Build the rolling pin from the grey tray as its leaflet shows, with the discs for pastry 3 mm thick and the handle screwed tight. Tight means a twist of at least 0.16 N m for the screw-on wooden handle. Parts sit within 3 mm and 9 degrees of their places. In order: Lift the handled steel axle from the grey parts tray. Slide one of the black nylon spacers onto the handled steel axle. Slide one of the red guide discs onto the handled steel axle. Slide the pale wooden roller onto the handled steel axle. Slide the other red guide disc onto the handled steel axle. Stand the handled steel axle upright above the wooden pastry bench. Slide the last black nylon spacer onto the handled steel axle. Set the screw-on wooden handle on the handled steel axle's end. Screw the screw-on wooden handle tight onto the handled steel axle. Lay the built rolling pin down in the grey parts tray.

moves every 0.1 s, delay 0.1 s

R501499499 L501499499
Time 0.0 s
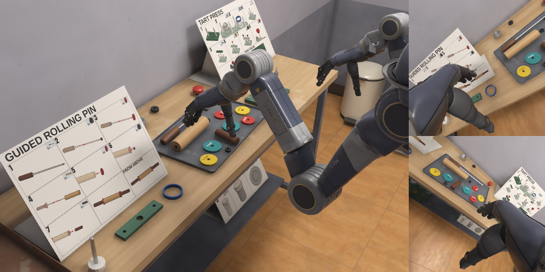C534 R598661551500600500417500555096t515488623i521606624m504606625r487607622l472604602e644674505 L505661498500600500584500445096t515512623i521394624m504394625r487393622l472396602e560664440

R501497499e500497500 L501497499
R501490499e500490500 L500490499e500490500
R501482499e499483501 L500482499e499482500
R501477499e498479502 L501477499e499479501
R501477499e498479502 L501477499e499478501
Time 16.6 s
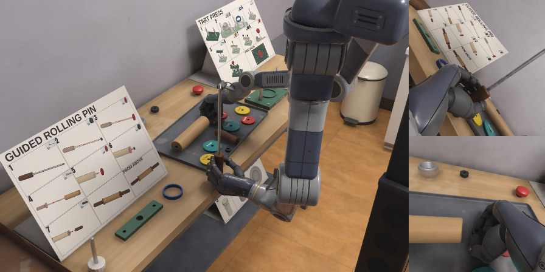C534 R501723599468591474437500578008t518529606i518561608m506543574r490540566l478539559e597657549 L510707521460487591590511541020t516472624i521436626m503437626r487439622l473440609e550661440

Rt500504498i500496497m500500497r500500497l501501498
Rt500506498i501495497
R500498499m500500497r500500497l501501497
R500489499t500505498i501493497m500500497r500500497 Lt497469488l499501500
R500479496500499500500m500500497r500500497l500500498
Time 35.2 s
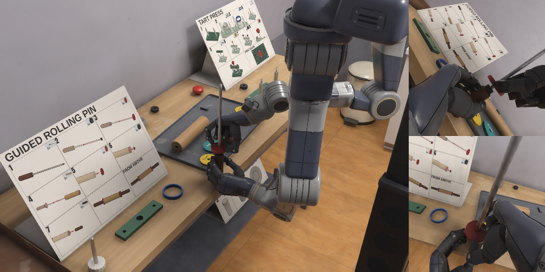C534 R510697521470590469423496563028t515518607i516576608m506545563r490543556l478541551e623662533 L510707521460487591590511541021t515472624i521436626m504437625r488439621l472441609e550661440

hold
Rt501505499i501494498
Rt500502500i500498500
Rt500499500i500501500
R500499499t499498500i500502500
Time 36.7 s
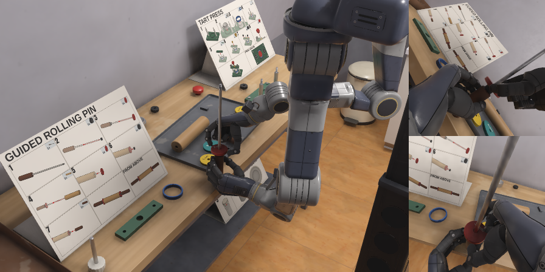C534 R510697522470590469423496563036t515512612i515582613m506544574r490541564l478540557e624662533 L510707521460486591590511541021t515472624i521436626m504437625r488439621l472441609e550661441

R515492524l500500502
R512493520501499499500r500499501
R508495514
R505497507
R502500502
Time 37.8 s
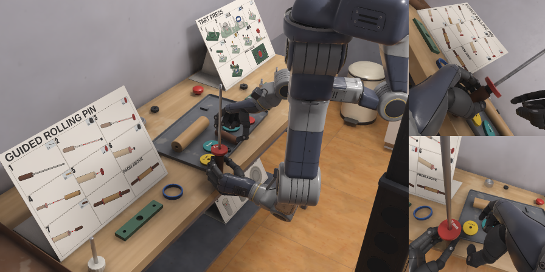C534 R517694534471591471422495562039t515510614i515585616m506543577r490540567l478539559e630661530 L510707521460487591590511541020t515472624i521436626m504437625r488439621l472441609e550661440

Rt497481507i505517506m498555544r497546553l497524546
Rt499486502i505508502m499552527r498564539l492559537
Rt500494500i503503500m500534507r499553514l493561514
Rt500497499i501501499m500517499r500523500l496536497 Lm500506498r500505498
Rr500509498l500514494
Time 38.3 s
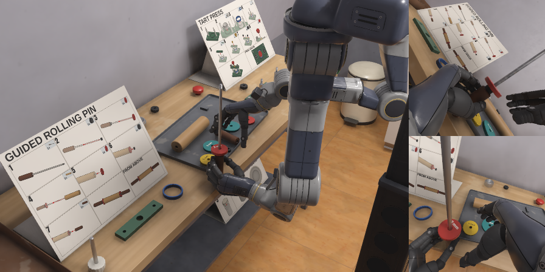C534 R517694534471591471422495562096t516489623i521603625m504599626r487601623l472596606e630661530 L510707521460487591590511541020t515472624i521436626m505438625r488439621l473441608e550661440

Rm500505500l500506497
R500499504t500512501i500495500m500490500r500495499l501495502
R499497513502499498500t500518502i500491500m500487500r500489500
R497495525504498497500t500516501m500488500r500489500
R495493535505497496500t500507500i501495498m500488500r500488500l500494503
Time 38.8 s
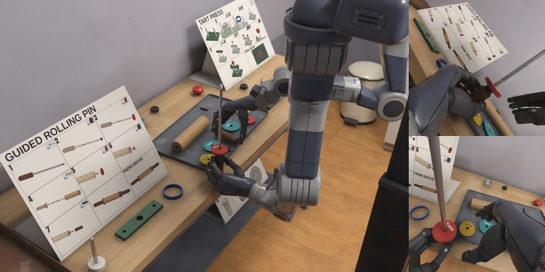C534 R516693538473592472421495561077t515502624i520593627m504595625r487597622l473597606e629661530 L510707521460487591590511541020t515472624i521436626m505437625r488439621l473441608e550661440

R494492541506496495500t500505500i500493499m500495500r500490500l500491503
R492492544507496494500i500497500m500495500r500496500 Lt496470488m500507497l500502499
R488495544508496493500t500503500i500495500m500497500r500497500
R481500540509496493500t500504500i500499500m500499500
R473505533509495493500t500501500i500499500m500498500
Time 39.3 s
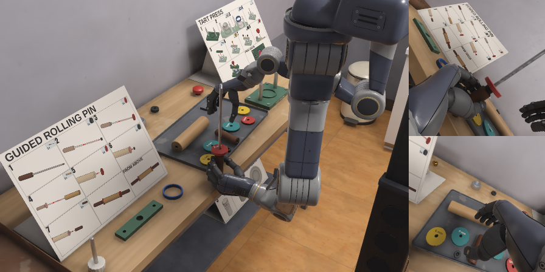C534 R511690561485597483417497555062t515509624i521586626m504586625r487586622l473587609e616662534 L510707521460487591590511541020t515472624i521436626m504437625r488439621l472441608e550661440

R465512522509495493500t500502500i500499500
R462517512508496494500t500499500
R462519504507496495500
R467517500506497496500
R476513499505498498500
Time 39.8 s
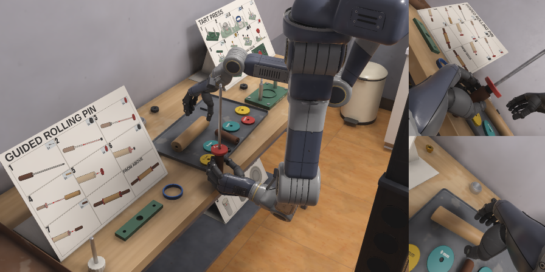C534 R492699571499600496412500547060t515510624i521585626m504584625r488585622l473587609e594657543 L510707521460487591590511541020t515472624i521436626m504438625r488439621l472441608e550661440

R486508499503499499500
R495503499 L500504498499500500500
R499500499
hold
hold
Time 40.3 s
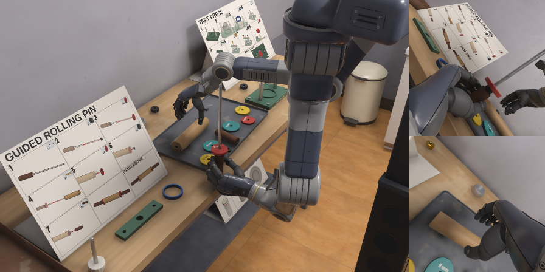C534 R487701571500600500411501546060t515510624i521585626m504584625r488585622l473587609e587654545 L510707521460486591590511541020t515472624i521436626m504438625r488439621l472441608e550661441

R500510499
R500521499
R501527499
R500526499
R500521499
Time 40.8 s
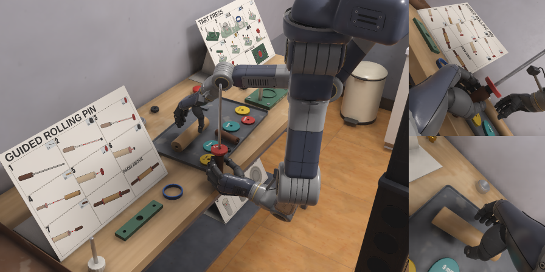C534 R487711571500600500411501546060t515510624i521585626m504584625r488585622l473587609e587654544 L510707521460486591590511541020t515472624i521436626m504438625r488439621l472441608e550661441

R500515499
R501508499
hold
R501500500
hold
Rt500504500i500496500m500496500r500496500l500495500
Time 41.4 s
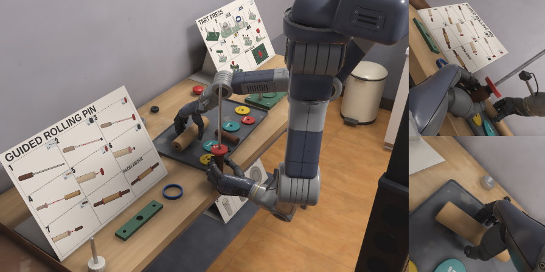C534 R487716570500600500411500546060t515510624i521585626m504584625r488585622l473587609e586654544 L510707521460486591590511541020t515472624i521436626m504438625r488439621l472441608e550661441

Rt500505500m500495500r500495500
Ri500495500m500495500r500495500l500495500
Rt500504500i500495500m500495500r500495500l500495500
Rt500504500i500495500m500495500r500495500l500495500
Rt500504500i500495500m500495500r500495500l500495500 Lt497470488l500501500
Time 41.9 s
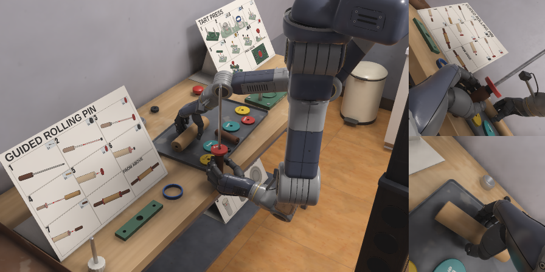C534 R487716570500600500411500546049t515515624i521579626m504578625r488579622l473580609e586654544 L510707521460486591590511541020t515472624i521436626m504438625r488439621l472441608e550661441

Rt500504500i500495500m500495500r500495500l500495500
Rt500504500i500494500m500495500r500495500l500495500
Rt499500500i500499500m500499500r500494500l500495500
Rt500511498i500495499m500498499
Rt501523495i500490498m500496499r500497499
